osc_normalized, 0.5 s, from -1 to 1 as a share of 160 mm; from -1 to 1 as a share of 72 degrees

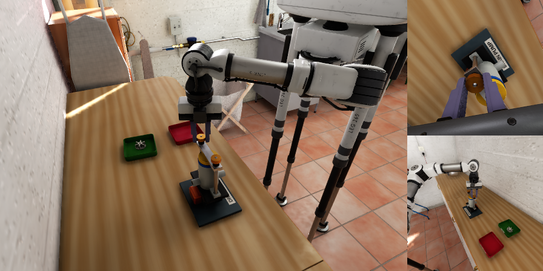R 719 -101 1134, 0 0 -100, -70 71 0, 25. Base. Camera 1114 306 1561, -57 -57 -60, -70 72 -2

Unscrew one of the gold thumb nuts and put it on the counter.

[0.001, -0.002, -0.046, -0.001, -0.001, 0.174, 1.00, 0.000, 0.000, 0.000]
